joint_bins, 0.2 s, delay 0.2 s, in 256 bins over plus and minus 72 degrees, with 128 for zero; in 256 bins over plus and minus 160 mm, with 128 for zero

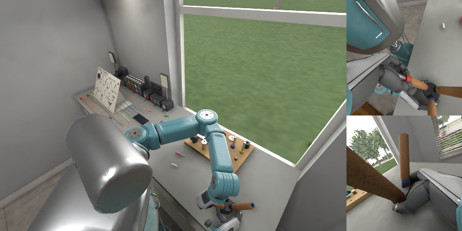R joints 57 14 -96 86 144 26 -11, 459 156 17, -3 93 -37, 100 3 0, 60, tips 15 10 124, 23 86 126, 7 85 125. L joints 98 28 -88 117 101 -94 -75, 378 114 160, 42 21 -88, 86 21 46, 18, tips 15 -29 125, 24 -60 124, 6 -63 125. Torso joints 274. Base. Camera 286 -167 863, -11 75 -65, 99 9 -6

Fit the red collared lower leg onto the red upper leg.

128 128 128 128 128 128 128 119 128 126 129 128 128 128 127 128 128 128 128 128 128 128 128 128 7 128 128 128 128 128 128 128 128 128 128 128 128 128
